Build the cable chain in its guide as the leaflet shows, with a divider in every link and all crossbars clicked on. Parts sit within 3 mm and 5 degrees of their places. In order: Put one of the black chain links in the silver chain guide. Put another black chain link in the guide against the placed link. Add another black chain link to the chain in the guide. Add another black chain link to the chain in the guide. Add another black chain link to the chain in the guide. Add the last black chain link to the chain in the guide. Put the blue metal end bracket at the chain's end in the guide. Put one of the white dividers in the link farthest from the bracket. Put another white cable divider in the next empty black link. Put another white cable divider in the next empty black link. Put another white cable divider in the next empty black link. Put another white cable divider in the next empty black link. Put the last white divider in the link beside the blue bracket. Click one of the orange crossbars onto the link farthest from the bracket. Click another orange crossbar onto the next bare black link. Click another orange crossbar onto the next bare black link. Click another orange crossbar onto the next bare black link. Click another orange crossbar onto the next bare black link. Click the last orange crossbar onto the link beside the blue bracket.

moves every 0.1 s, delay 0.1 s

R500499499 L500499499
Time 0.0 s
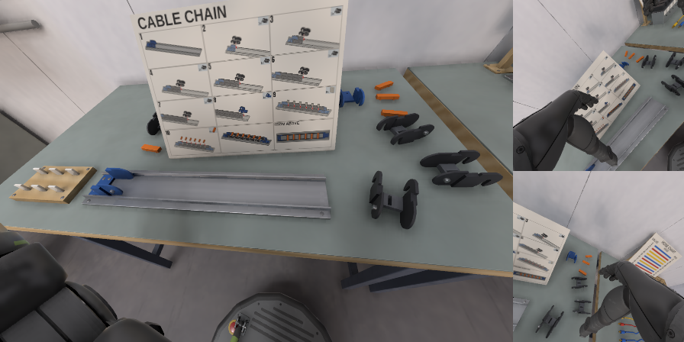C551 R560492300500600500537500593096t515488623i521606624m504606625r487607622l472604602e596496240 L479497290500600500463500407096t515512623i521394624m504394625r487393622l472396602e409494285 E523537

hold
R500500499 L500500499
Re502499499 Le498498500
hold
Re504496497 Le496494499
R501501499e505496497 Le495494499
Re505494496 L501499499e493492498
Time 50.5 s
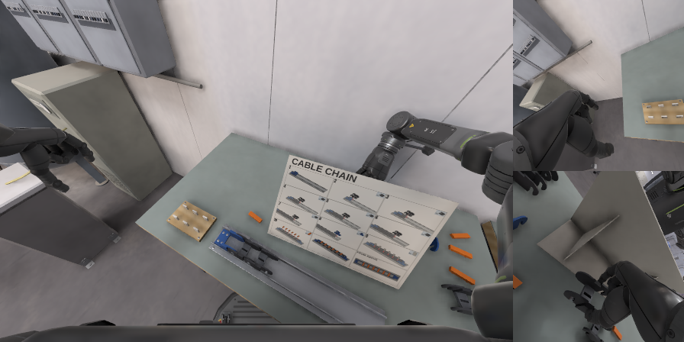C548 R598621349479597511455500410035t516511624i516578625m507545563r490543556l478542551e614548296 L401571314500600500502500400049t515497624i515410625m506457574r490460566l479461560e365552225 E500548

R499440498499500498500 L500499499
R496435497499500498500
R492437493498500498500
R483441487498500498500e503471489
R475446480499500497500e506471484
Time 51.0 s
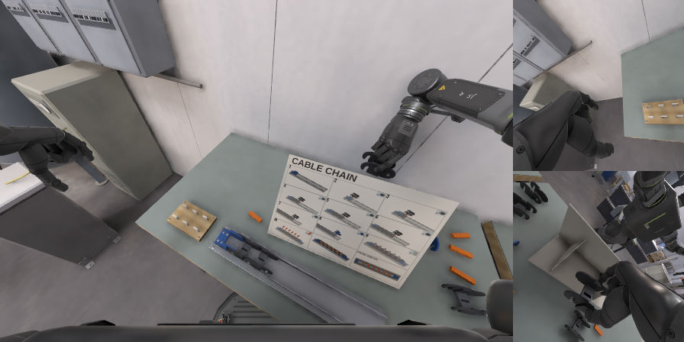C548 R595590347482598509455500411035t516511624i516578625m507545563r490543556l478542551e616534291 L401571314500600500502500400049t515497624i515410625m506457574r490460566l479461560e365552225 E500548

R466458473499500497500e508476481
R458468467498501498500
R453481463498501498500
R451489461498500498500
R450496460498500498500
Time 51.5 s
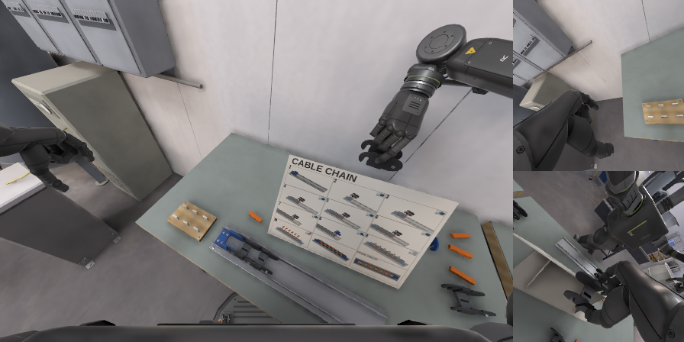C548 R576573331488599508455501411035t516511624i516578625m507545563r490543556l478542551e621525282 L401571314500600500502500400049t515497624i515410625m506457574r490460566l479461560e365552226 E500548

R450499460498500498500e499491496
R449500461498501498500e495488500
R449500461497501498500e491487504 Le500502501
R449500460498500498500
R450501461498500498500
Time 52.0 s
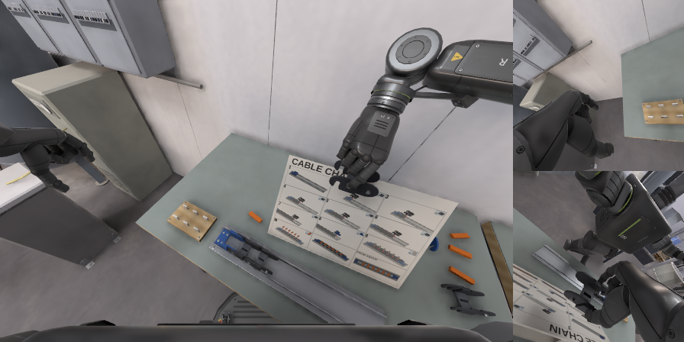C548 R550573310494600504454501411035t516511624i516578625m507545563r490543556l478542551e617519283 L401571314500600500502500400049t515497624i515410625m506457574r490460566l479461560e365553226 E500548

R450505461498500498500
R451512462498501498500
R454524465498501498500e470489522
R460535470498500499500e468494525 L501499500
R469546476498500499500
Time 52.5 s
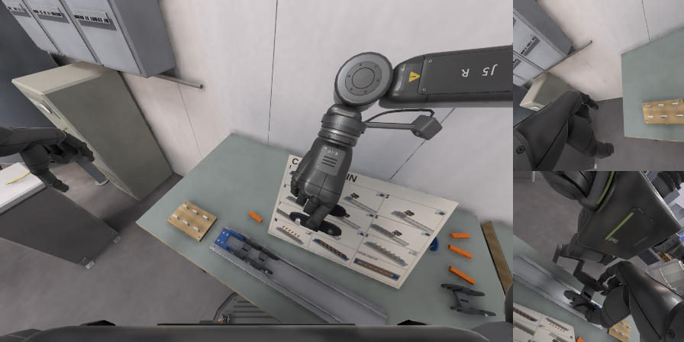C548 R526579291500600502454502411035t516511624i516578625m507545563r490543556l478542551e603513293 L401571314500600500502500400049t515497624i515410625m506457574r490460566l479461560e366553226 E500548

R478554483498500499500
R487560490498501499500
R494563495
R498560498499500500500
R500556500
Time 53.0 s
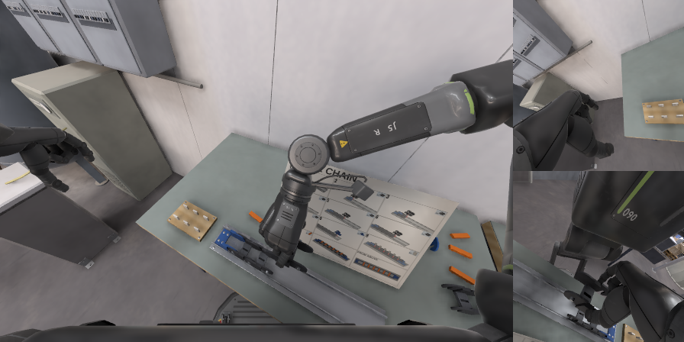C548 R518608283503600499454501411035t516511624i516578625m507545563r490543556l478542551e590524306 L401571313500600500502501400049t515497624i515410625m506457574r490460566l479461560e366553226 E500548

R500547500500500499500
R500538500
R501529499
R501520500500500500500
R501512500
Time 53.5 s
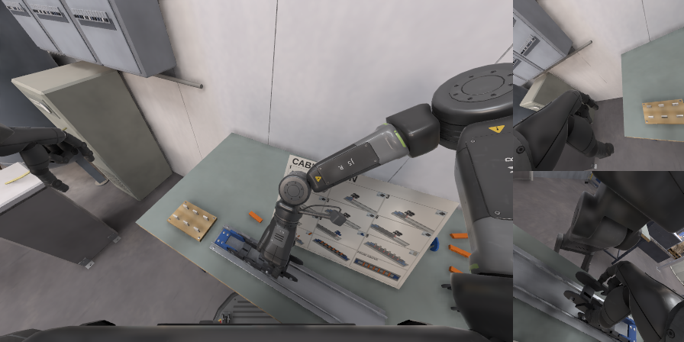C548 R518628283505600498454501411035t516511624i516578625m507545563r490543556l478542551e585533312 L401571313500600501502501400049t515497624i515410625m506457574r490460566l479461560e366553226 E500548

R501507500
R501504499
hold
R501500500
hold
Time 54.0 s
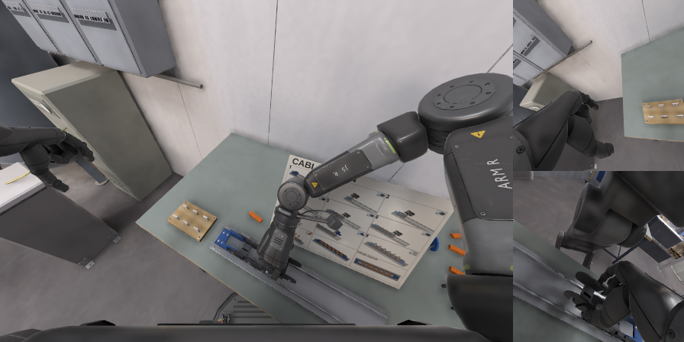C548 R518633284505600498454501411035t516511624i516578625m507545563r490543556l478542551e583536313 L401571313500600500502500400049t515497624i515410625m506457574r490460566l479461560e366553226 E500548

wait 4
R502499500
hold
hold
hold
R501498500503500509500
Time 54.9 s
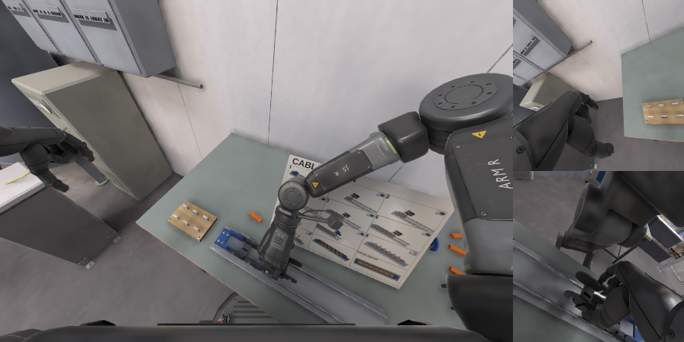C548 R518633284505600498454501411035t516511624i516578625m507545563r490543556l478542551e584536313 L401571314500600500502500400049t515497624i515410625m506457574r490460566l479461560e366553226 E500548

R502497501506500516500
R503501500505500513500
R503507499
R501511499
R500511500
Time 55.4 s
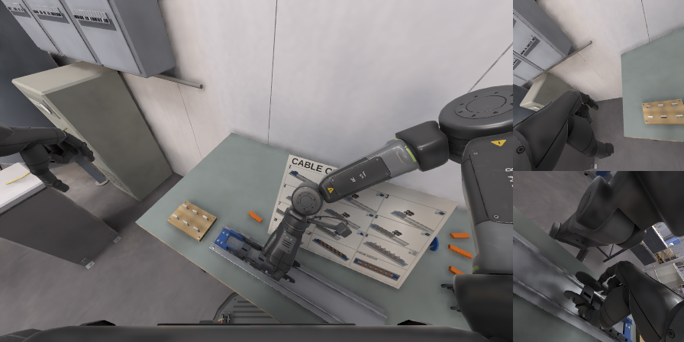C548 R518635284489599504454499411035t516511624i516578625m507545563r490543556l478542551e591540310 L401571314500600501502501400049t515497624i515410625m506457574r490460566l479461560e365553226 E500548

R500512501
R501512501e499512502
R502512500e502514501
R502512499e501514501
R501512500e500513501
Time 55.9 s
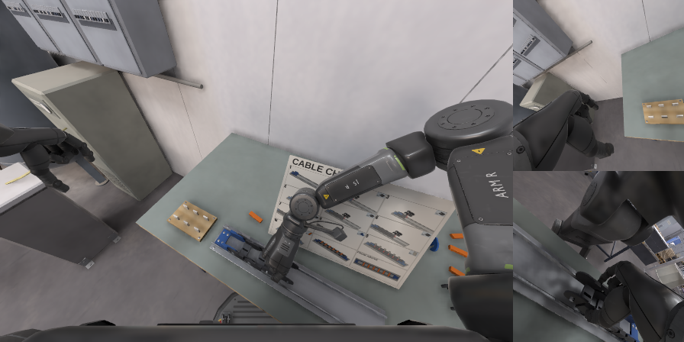C548 R518642284490599504454499411035t516511624i516578625m507545563r490543556l478542551e592547311 L401572314500600501502501400049t515497624i515410625m506457574r490460566l479461560e366553226 E500548

R500510500e503514500
R500508500e503512500
R501505500e502509499
R501504500e503507499
Re501502500
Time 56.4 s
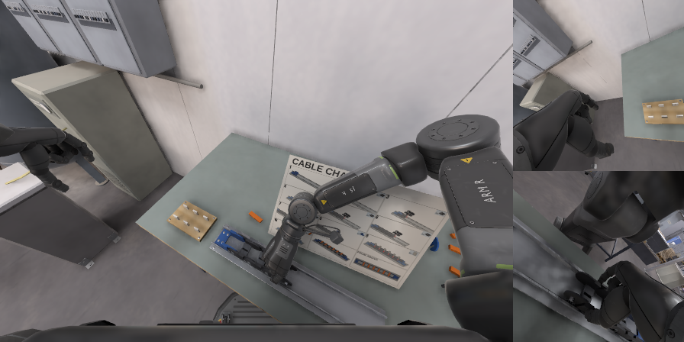C548 R518646284490599504454499411035t516511624i516578625m507545563r490543556l478542551e593552311 L401571314500600501502501400049t515497624i515410625m506457574r490460566l479461560e366553226 E500548

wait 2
R501500500
Rt501518498i501482497
Rt499500500i500499500
Rt500499500i500501500
Rt500499500i500501500
